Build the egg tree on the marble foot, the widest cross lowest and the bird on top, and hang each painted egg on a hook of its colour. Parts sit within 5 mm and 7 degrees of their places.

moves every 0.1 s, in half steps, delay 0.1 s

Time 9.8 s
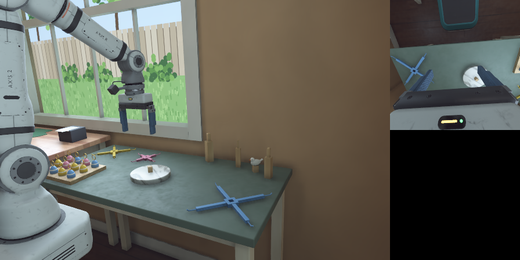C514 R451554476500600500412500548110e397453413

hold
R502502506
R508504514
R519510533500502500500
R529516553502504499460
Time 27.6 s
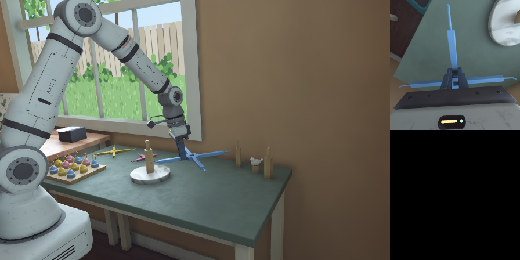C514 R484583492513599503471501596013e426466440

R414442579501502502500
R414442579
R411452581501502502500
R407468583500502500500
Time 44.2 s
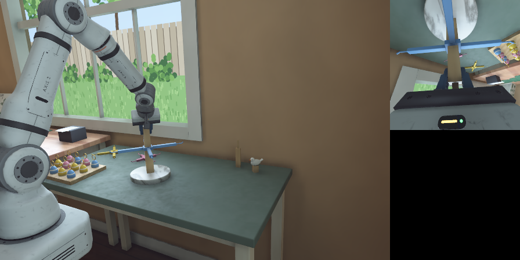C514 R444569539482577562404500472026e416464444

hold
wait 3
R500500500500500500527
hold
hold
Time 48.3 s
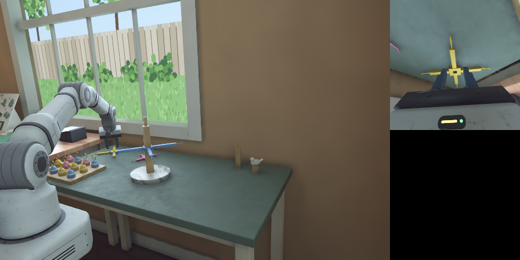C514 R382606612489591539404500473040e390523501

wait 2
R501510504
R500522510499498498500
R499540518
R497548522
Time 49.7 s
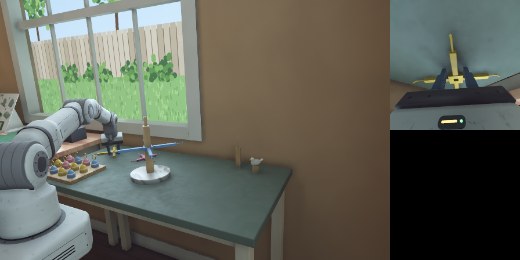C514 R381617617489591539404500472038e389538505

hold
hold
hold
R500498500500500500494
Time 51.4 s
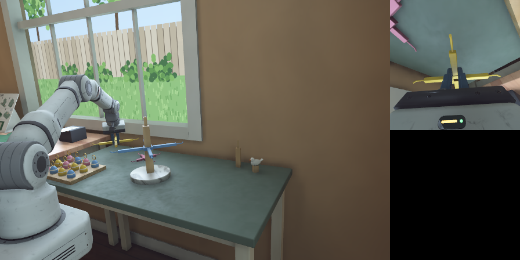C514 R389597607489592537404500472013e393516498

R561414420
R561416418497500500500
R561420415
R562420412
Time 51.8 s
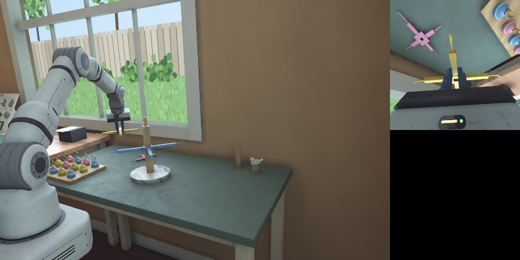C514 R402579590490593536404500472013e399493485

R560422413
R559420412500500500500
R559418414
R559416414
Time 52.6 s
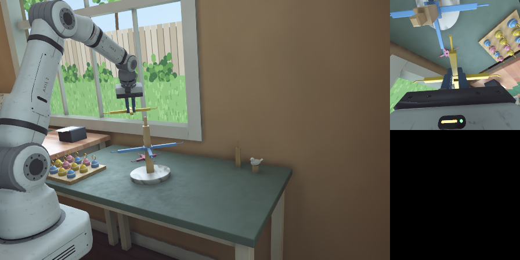C514 R428547554489592538404500472013e406465451

R572476399501500502500
R570492403
R560508416
R546516434500500500500
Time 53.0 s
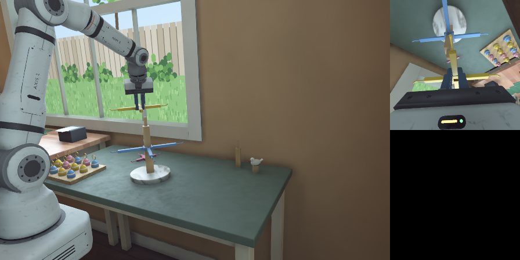C514 R443543534489592539404500472013e407459436

R529520459
R516518478
hold
R502504499
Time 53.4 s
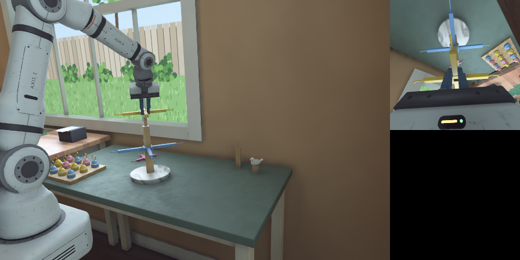C514 R448546526489592539404500472013e408458432

hold
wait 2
R499502498
R497506500
R498510501
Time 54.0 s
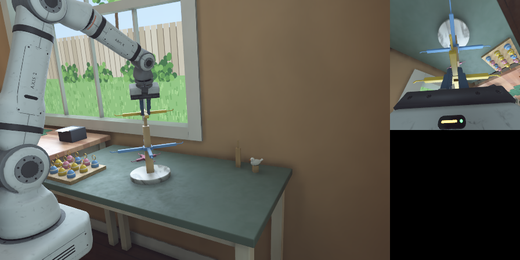C514 R448547526489592539404500472013e408458432

R498510501
R498512501
R497512500
R499512498
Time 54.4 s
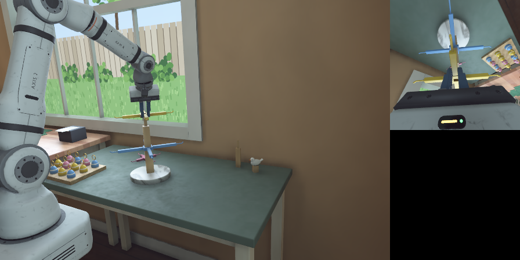C514 R448549527489592539404500472013e408458432

R500512500
R500510500
R500510500
R500510500502502499500
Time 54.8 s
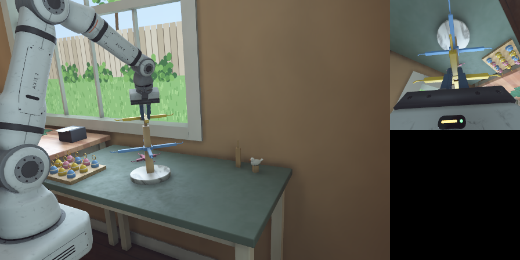C514 R448552527489592538404500472013e409459433

R500512500
R500512500500500500500
R500512500
R500510500
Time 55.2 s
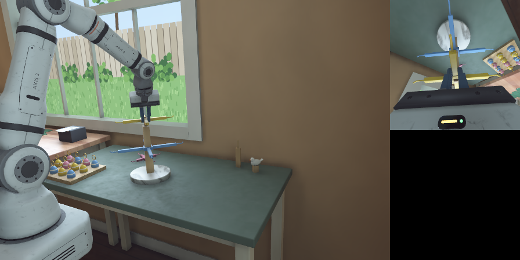C514 R448555527489592539404500473013e409459434

R499510498
R499510498
R500512500
R500512500
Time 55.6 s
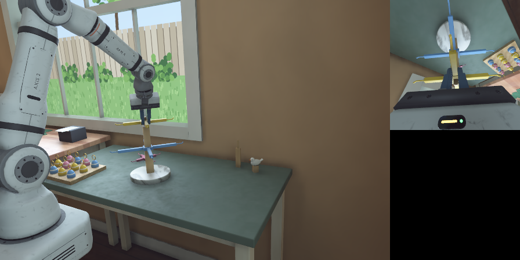C514 R448557527489592539404500473013e410459435

R500512500
R500510500
R500510500
R500512500
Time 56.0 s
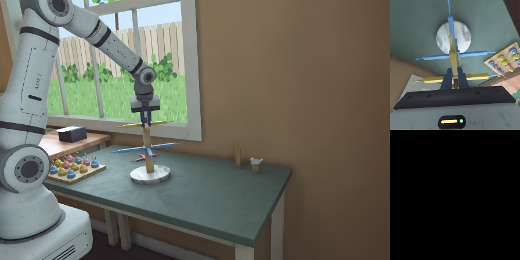C514 R448559527489591539404500473013e411460436

R500500500500500500500
hold
hold
hold
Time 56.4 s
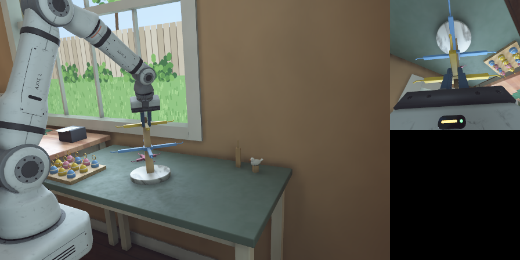C514 R448559527489591539404500473013e411460436

hold
hold
R500500500500500500521
hold
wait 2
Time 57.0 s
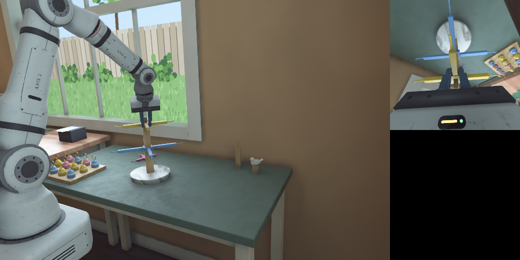C514 R448559527489591539404500473023e411460436

hold
hold
R501488494
R503476488498500501500
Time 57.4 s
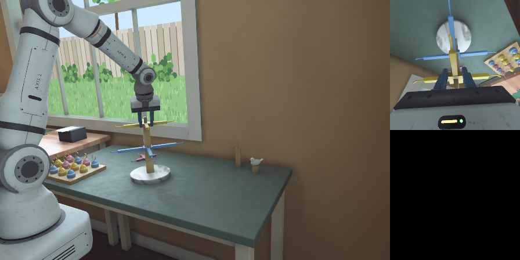C514 R448559527489591539404500473034e411460436

R506466485
R515464486501502502514
R537468490503506500500
R565478494504508499500
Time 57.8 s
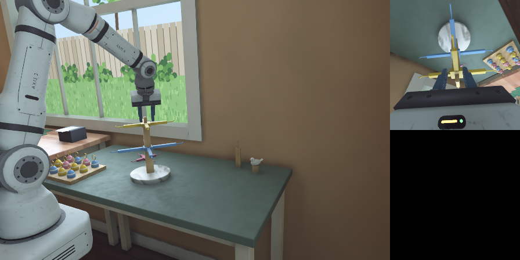C514 R450552524489591540404500474041e409459432

R596492501506512501500
R619502509508518501500
R630516514510520503500
R629532516511520502500
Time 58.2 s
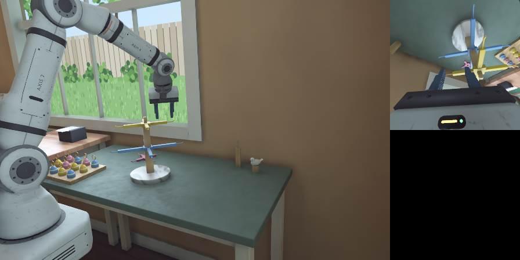C514 R471551525492589545401500484048e417461435

R625550522510520500500
R619562526509520498500
R617568528509520498500
R616568526512520499500
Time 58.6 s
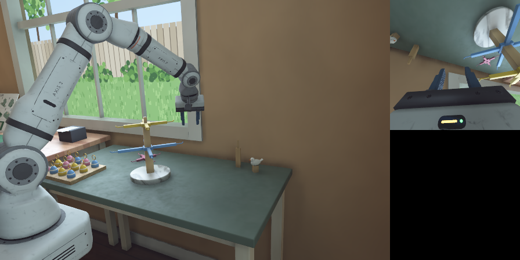C514 R496561530498586551400499497048e433470443

R619564524512522499500
R621560522510522497500
R620558521512522496500
R613556518512522496500
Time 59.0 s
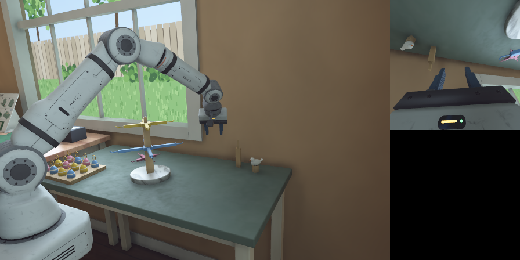C514 R521575535506582557401499512048e449485450

R598548515510520497500
R578538515508516497500
R553524511506512495500
R532514506505508496500
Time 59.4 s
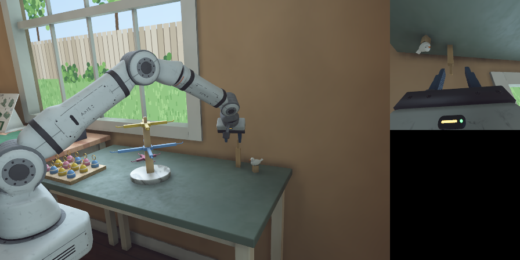C514 R540584539515578561403499524048e461500454

R514506502
hold
hold
hold
hold
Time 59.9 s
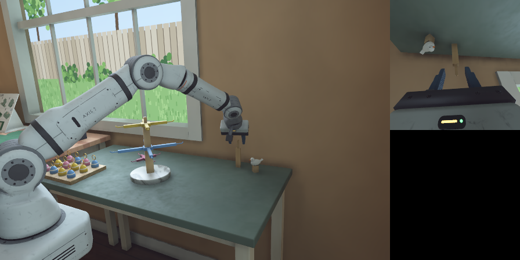C514 R543585539517577562404500526048e463504455

R500506507
R504516515
R506532528
R509544538500502500500
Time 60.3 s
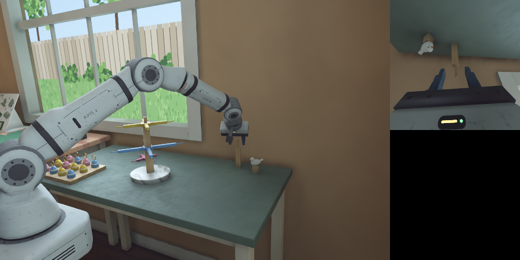C514 R544588541517577562404500526048e463505456

R511552544
R511554544502502499500
R510550540
R511542534
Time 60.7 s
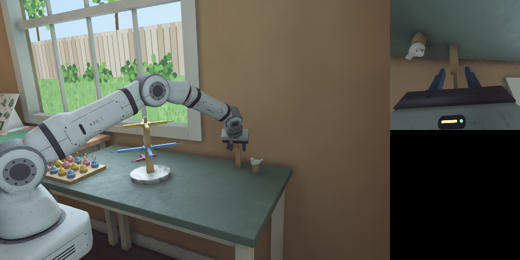C514 R546598550518577562404500528048e466517462

R508528524
R504518515
R502506509
hold
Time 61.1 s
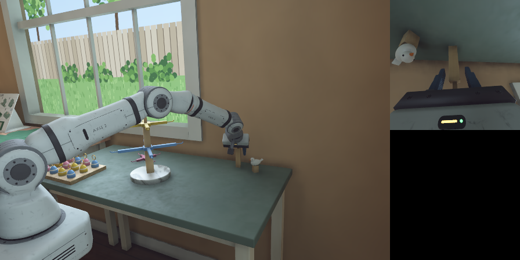C514 R547604555518577562404500528048e467527465

hold
R499498498500500500467
hold
hold
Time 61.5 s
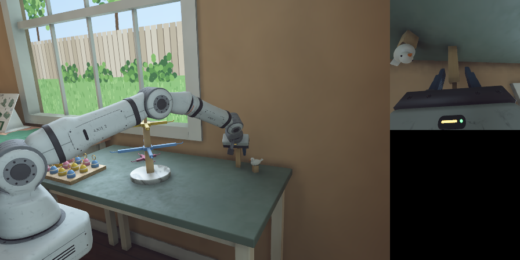C514 R547604555518577562404500528044e468528465

hold
hold
hold
hold
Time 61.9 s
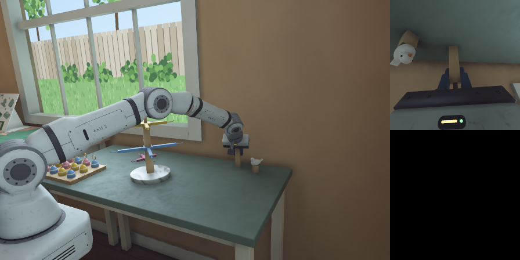C514 R547604555518577562404500528021e468528465

R500498500500500500492
hold
hold
R500500500
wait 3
R500488500
R499476498
R488460497500498500500
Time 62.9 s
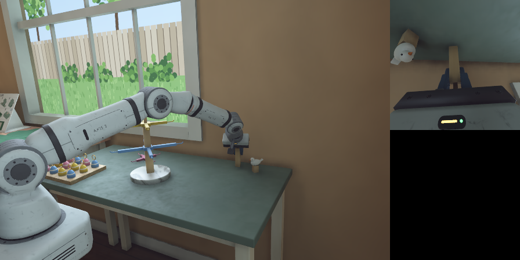C514 R547603555518577562404500528021e467528465

R472448496500496500500
R451430494500494500500
R434416492498492501500
R422408488498490501500
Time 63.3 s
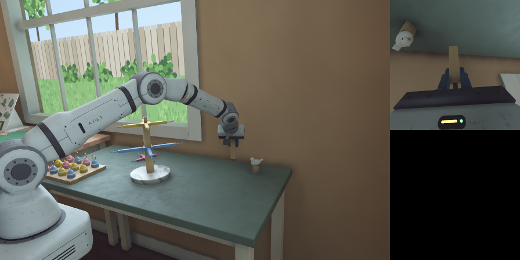C514 R540591554516576562403500525021e464516464

R414408489498488501500
R409410488498486501500
R406412487498486501500
R405414486500486500500
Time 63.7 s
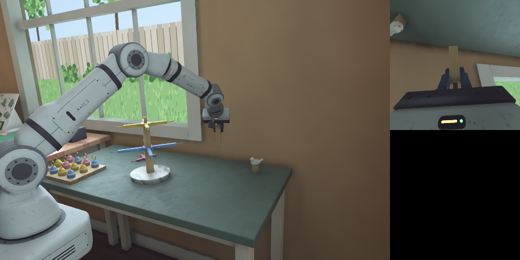C514 R522572551511577563401500517021e452495459

R402418485500486500500
R399420485500486503500
R398422486500484503500
R398422486500482500500
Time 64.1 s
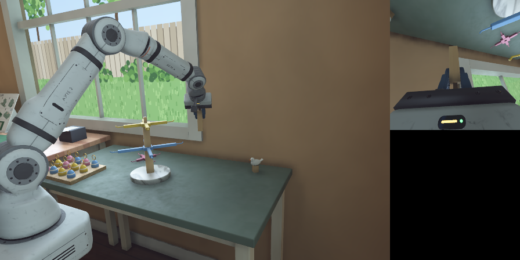C514 R501555548505577564400500507021e439478451

R398422486500482500500
R398420486498482501500
R399422485500482503500
R396430485501480502500
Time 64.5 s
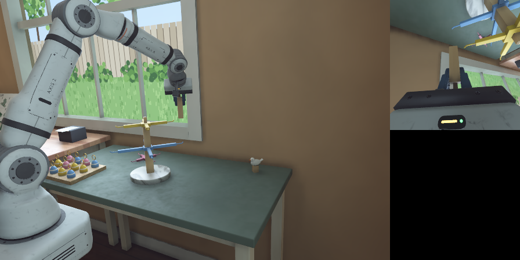C514 R480539545497577564400500495021e425467442

R391444484500480500500
R388468483500478500500
R389490485498480501500
R406508487498482501500
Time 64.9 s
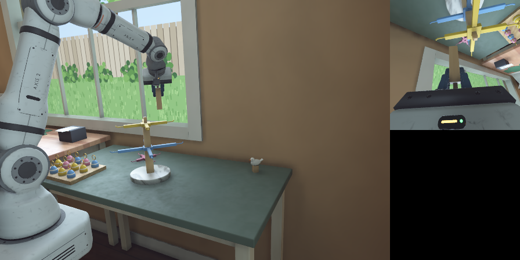C514 R458529541488576563402501481021e413459433

R427518489500486500500
R455522493501492502500
R478520497
R493512500498498501500
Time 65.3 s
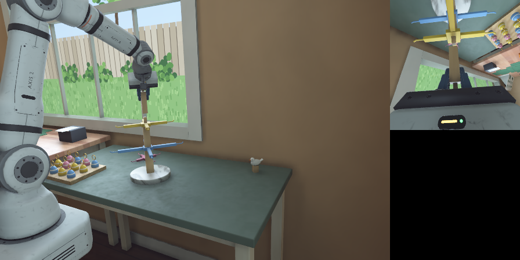C514 R444533539483576562404500473021e407457429

hold
hold
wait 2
R502502499
R502506499
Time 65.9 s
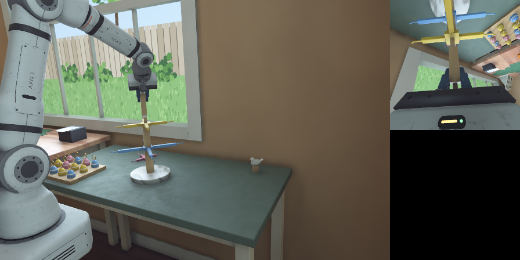C514 R444534539482577562404500472021e407457430

R503510500
R503512500502500499500
R501512502
R500510500
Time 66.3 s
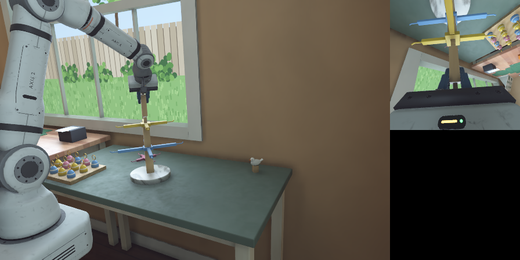C514 R444536539482577562404500472021e407458430

R500510500
R500512500
R500512500
R500512500
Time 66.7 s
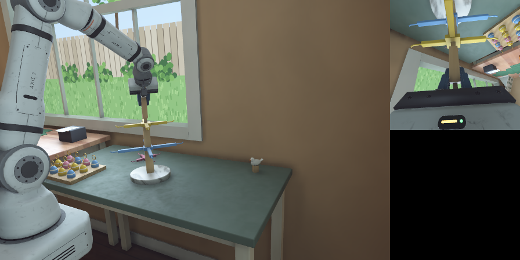C514 R445539539482576562404500472021e408458431

R500510500
R500510500
R499512498
R499512498
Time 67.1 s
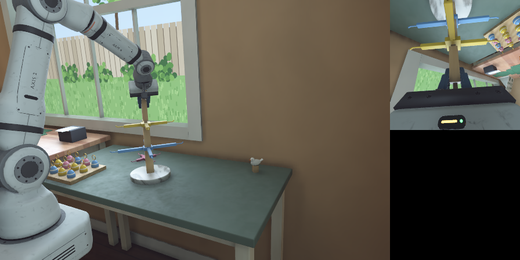C514 R445541539482576562404500472021e408458432

R500512500
R500512500
R500512500
R500500500
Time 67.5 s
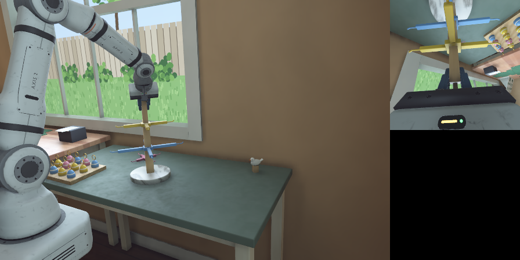C514 R444543539482576562404500472021e409458432

hold
hold
hold
hold
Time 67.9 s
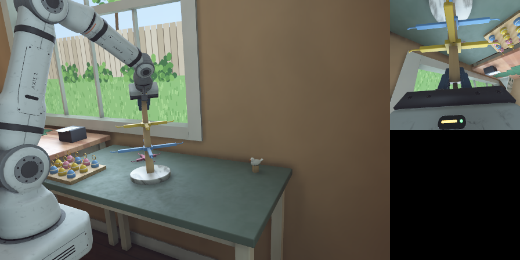C514 R444543539482576562404500472021e409458432

hold
R500500500500500500527
hold
hold
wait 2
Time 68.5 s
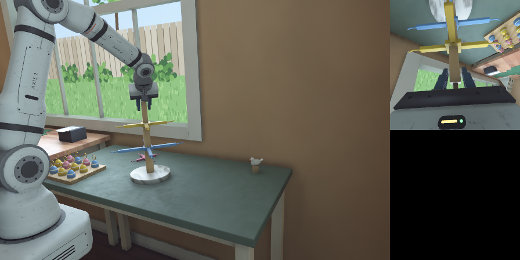C514 R444543539482576562404500472037e409458432

hold
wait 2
R502490493
R504478482
R506462468498500501500
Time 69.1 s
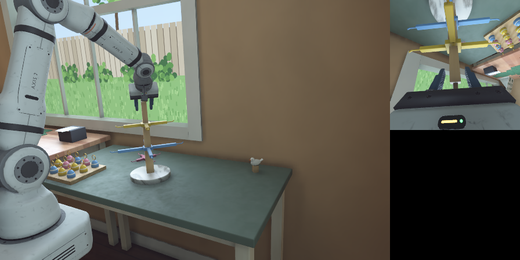C514 R445543538482576562404500472048e409458432

R506452458497500500500
R499454456494500499500
R489466458490502497492
R478482467485504496500
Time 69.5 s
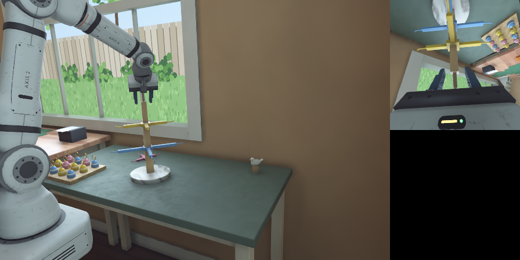C514 R446534531483578561404500472048e405456425

R465496473482504496500
R453512480476506495500
R442526488471510494500
R430546502465514493500
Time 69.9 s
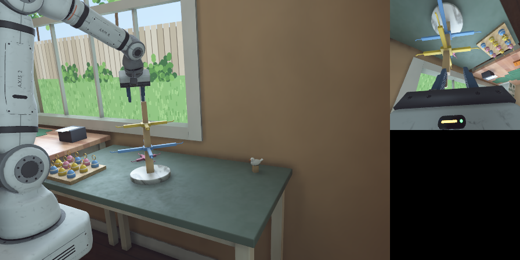C514 R439533524487585551403500476040e400454420

R424562519464520495500
R431570541468526497500
R446572562476532498500
R464576579483540500500
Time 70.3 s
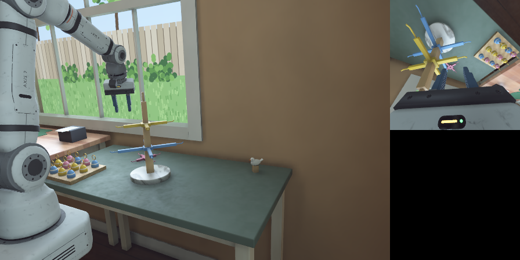C514 R424544528497595530401500490040e399456428

R477582589491546502500
R485590591497550502500
R490596584501550502500
R496598582506548498500
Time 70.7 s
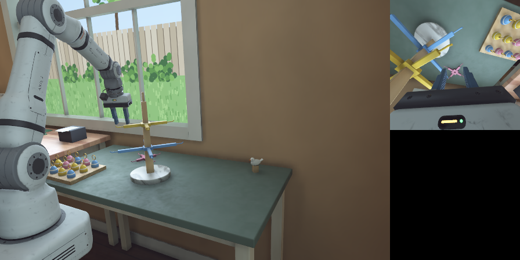C514 R418561545505598521402500521040e400464451

R502600583511546494500
R506600585514542495500
R509598586515540494500
R511594582514538492500
